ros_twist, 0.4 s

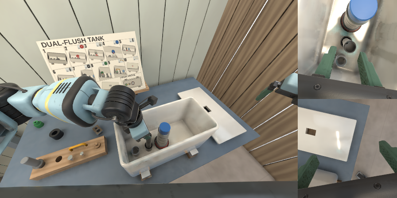R 408 -472 331, 24 -24 -94, -70 -71 0, 110. L 372 11 221, 10 -27 -96, -92 -39 1, 40. Base. Head -1 47. Camera 182 -2 617, 68 -1 -73, -2 -100 0

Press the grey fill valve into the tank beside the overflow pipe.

right_twist: {linear: {x: 0.000, y: 0.000, z: 0.000}, angular: {x: 0.00, y: 0.00, z: 0.00}}
right_gripper: {position: 0.110}
left_twist: {linear: {x: 0.002, y: 0.200, z: 0.110}, angular: {x: 0.10, y: 0.15, z: 0.51}}
left_gripper: {position: 0.052}
cmd_vel: {linear: {x: 0.000, y: 0.000}, angular: {z: 0.000}}
head: {pan: 0.00, tilt: 0.00}
